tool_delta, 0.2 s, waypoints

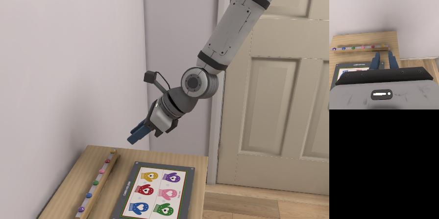R -82 457 707, -71 69 11, 15 0 99, 24. Camera 548, -1 48 88, 100 1 0

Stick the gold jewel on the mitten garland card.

R510498518
